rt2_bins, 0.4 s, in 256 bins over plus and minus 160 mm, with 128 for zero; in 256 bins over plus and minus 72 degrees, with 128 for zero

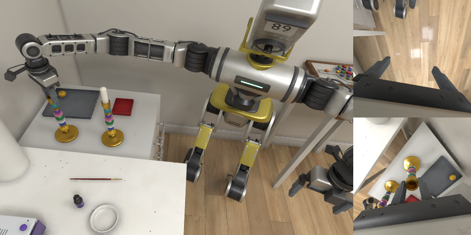R 367 -657 216, -1 0 -100, -27 -96 1, 31. L 373 265 218, 0 0 -100, 0 100 0, 110. Base. Camera 789 -37 819, -65 -21 -73, -38 92 8

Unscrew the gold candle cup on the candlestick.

0 129 127 128 128 128 193 208 128 128 128 128 128 128 0 128 128 128
